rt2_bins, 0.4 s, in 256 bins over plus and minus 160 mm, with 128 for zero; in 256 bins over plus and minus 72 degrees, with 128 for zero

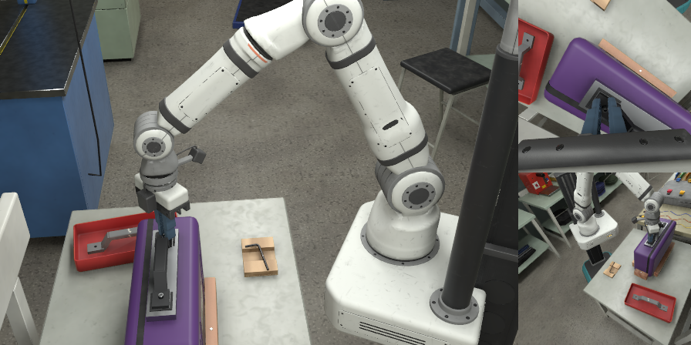R 479 244 972, 0 0 -100, -92 39 0, 10. Base. Camera -68 1035 1793, 32 -74 -59, -92 -39 -2

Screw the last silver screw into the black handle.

0 128 128 128 128 128 123 200 128 128 128
